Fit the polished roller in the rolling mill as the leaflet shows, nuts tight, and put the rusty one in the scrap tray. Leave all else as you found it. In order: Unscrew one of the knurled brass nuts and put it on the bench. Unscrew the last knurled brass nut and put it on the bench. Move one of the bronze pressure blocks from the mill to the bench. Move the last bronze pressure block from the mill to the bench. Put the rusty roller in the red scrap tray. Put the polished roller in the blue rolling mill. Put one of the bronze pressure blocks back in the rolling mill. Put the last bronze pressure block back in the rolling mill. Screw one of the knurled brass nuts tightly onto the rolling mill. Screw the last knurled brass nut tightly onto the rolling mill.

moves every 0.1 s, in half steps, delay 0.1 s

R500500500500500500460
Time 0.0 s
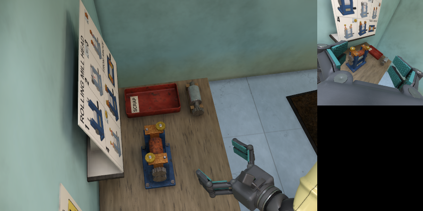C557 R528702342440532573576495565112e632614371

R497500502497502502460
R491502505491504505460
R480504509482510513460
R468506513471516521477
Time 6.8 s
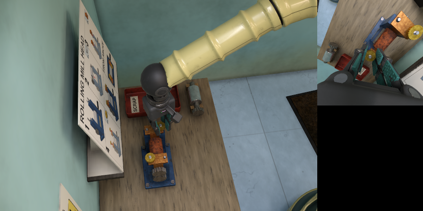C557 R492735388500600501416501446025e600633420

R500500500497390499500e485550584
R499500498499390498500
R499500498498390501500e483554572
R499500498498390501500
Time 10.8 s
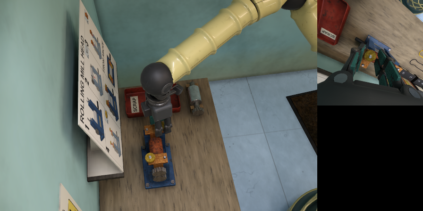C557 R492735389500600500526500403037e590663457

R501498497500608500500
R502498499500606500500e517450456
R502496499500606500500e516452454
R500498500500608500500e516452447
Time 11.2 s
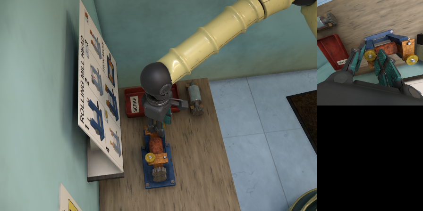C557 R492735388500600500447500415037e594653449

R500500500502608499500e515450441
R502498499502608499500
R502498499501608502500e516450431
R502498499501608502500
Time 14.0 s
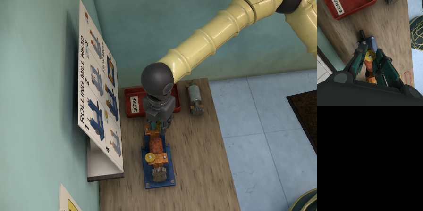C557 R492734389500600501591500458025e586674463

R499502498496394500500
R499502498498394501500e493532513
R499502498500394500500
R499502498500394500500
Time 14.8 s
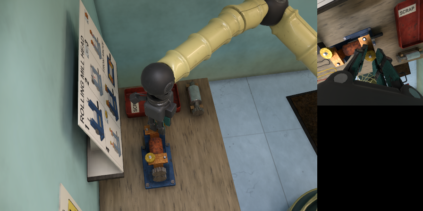C557 R492734389500600500540500592025e581690469

hold
hold
R499502498500498500500
hold
R499500498500500500500
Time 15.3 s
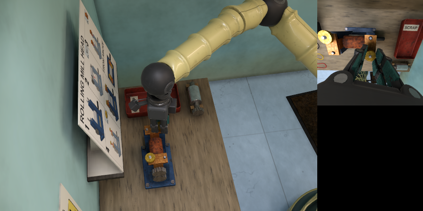C557 R492734389500600500514500599025e580691469

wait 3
R499500498500502500515
R499502498500512500512
R499500498500546500500
R500498500500582500500
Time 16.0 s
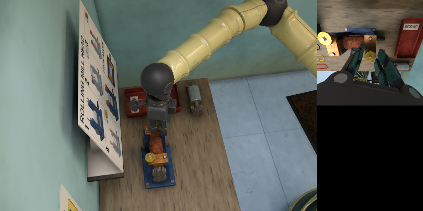C557 R492735388500600500518500598040e580691469

R502496499500600500500e506488499
R502498499500604500500
R500500500501602502500
R502498499501602502500e508484498
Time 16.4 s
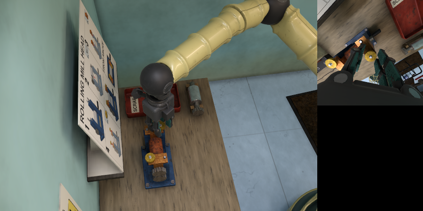C557 R492735388501600500577500563037e581688468

R503498498500602500500
R500498500500602500500
R500498500500604500500e508480493
R502498499500604500500
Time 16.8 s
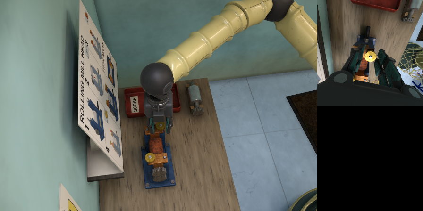C557 R492735389500600500600500491037e583683467

R502498499501602502500e508478493
R501498497501602502500
R502498499500602500500
R502498499500602500500e509472488
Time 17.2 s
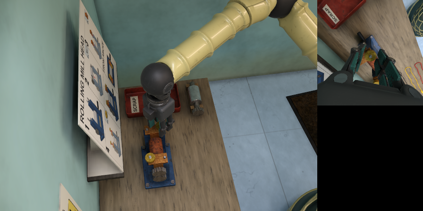C557 R492735389500600500564500423037e585678465

R502498499500604500500
R500500500500606500500e512468484
R501498497500606500500
R502498499500608500500e513462479
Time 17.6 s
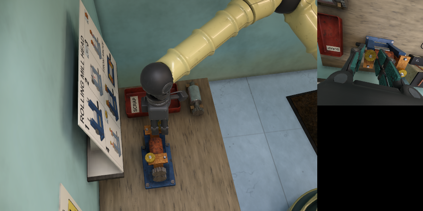C557 R492735389500600500489500401037e587671462

R502498499500608500500e513464479
R500500500500608500500
R500498500501608502500e516454468
R502496499501608502500
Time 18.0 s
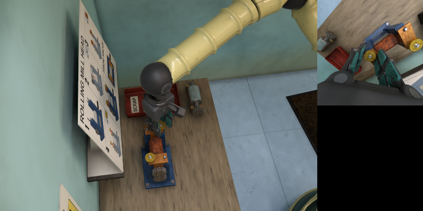C557 R492735389500600500420500440037e590662456

R502498499500608500500e516452459
R501498497500606500500e515454457
R502498499500606500500
R502498499500608500500e517448445
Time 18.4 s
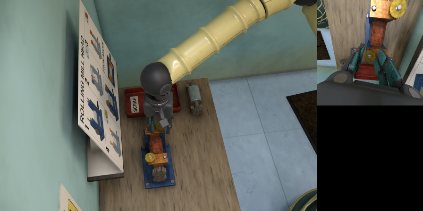C557 R492735388500600500402500518037e594652447

R502496499501592502479
R500498500501552502500
R500500500500502500500e504492486
R500500500500444500500e493520525
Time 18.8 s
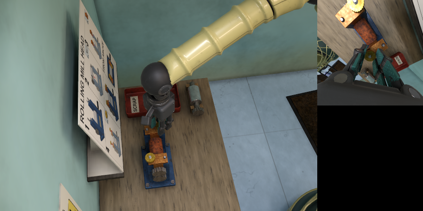C557 R492734388500600500432500573026e597642437

R500500500500404500500
R500500500500390500500e482552563
R500500500500388500500
R499500498499390498500e480558555
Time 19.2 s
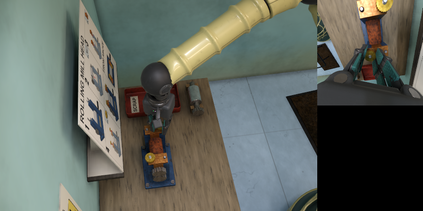C557 R492734388500600501403500523025e595649445

R499500498500390500500
R499500498497388499500e482556545
R499500498499388498500e482556542
R499500498500388500500
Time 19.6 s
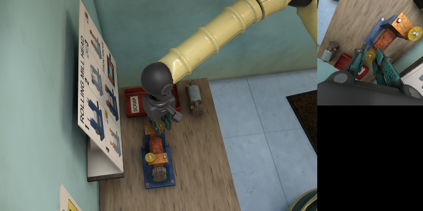C557 R492734389500600500417500444025e591660455

R499500498500390500500e484548529
R499500498500392500500
R499500498499392498500e476568534
R499500498500394500500e464604546
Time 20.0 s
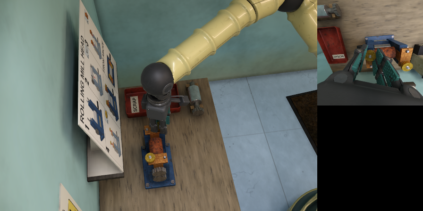C557 R492734389500600501485501401025e588670461

R499500498497394499500e470590537
R499500498497394499500
R499500498498394501500e492530511
R499500498498394501500
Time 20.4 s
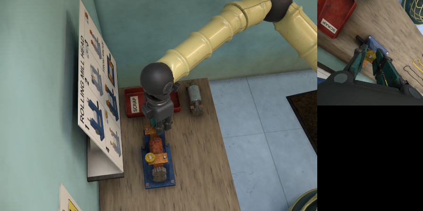C557 R492734389501600501560500420025e582685467

R499500498498396501500
R499500498498398501500e494520506
R499500498500400500500
R499500498500400500500
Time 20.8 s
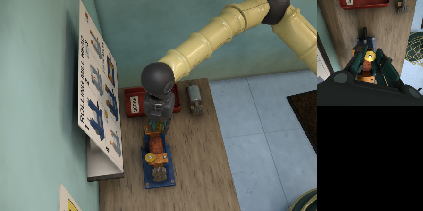C557 R492734389500600500599500486025e581689469

R499500498500398500500
R499500498499396498500
R499500498499394498500
R499500498500394500500
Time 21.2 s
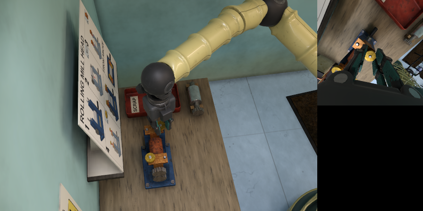C557 R492734389500600500581500558025e580691469

R499500498500394500500e493518504
R499500498500410500500
R499500498500450500500
hold
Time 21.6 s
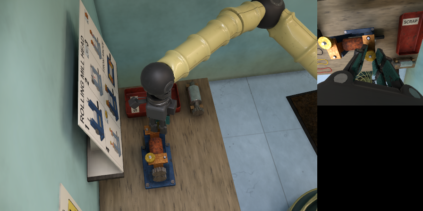C557 R492734389500600500520500598025e579694470

hold
hold
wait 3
R499500498500500500514
R499500498500504500512
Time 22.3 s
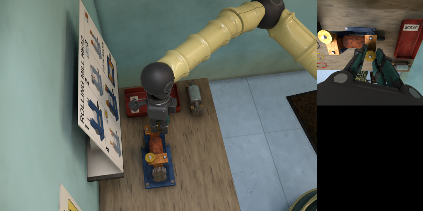C557 R492734389500600500514500599025e579694470

R499500498500512500500
R500498500500546500500
R500498500501584502500
R502498499501600502500e504490500
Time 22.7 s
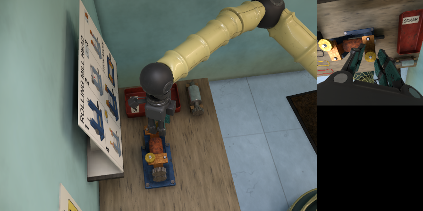C557 R491734388500600500538500592037e579693469

R502498499500602500500
R502500499500602500500
R502498499500602500500e506488499
R502496499501602502500
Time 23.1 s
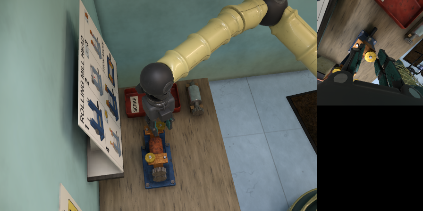C557 R492735389500600500592500538037e580690469

R500498500501604502500
R502500499500604500500e505486497
R502498499500602500500
R502500499500602500500
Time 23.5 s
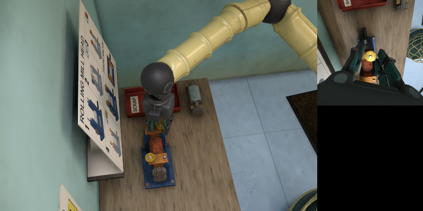C557 R492734389500600500592500462037e582687468

R501498497500602500500e506482494
R501496497500602500500
R500500500500602500500e508480493
R502498499500604500500
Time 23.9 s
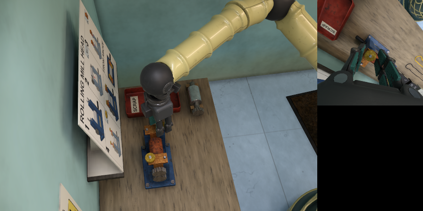C557 R492734389500600500539500408037e583683467

R502498499501604502500e509476492
R502498499501602502500
R502498499500602500500e509472488
R502498499500602500500
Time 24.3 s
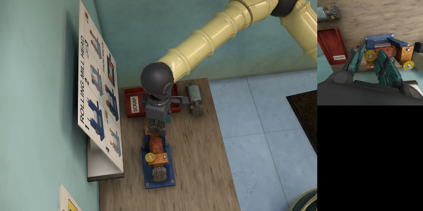C557 R492734389500600500462500408037e585677465

R502498499500604500500e512468484
R501498497500608500500e512468484
R500498500500608500500
R500498500501608502500e515460478
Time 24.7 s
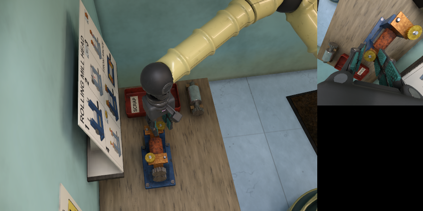C557 R492734389500600500407500464037e588670461

R502498499501608502500
R502498499500608500500e516456471
R501496497500608500500
R502498499500598500479e515456466
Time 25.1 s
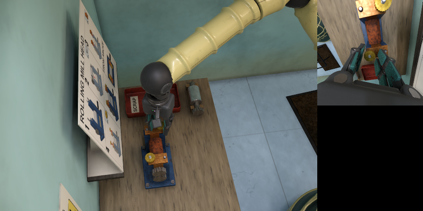C557 R492734389500600500410500544037e591660455

R502498499501560502500
R500500500500514500500
R500500500500456500500
R500500500500410500500e490538531
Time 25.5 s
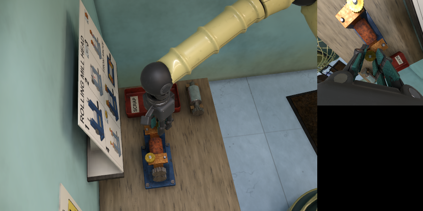C557 R492734389501600500428500569026e593654450

R500500500500390500500
R500500500498388501500e484550537
R499500498498388501500e482552538
R499500498500390500500e483548530
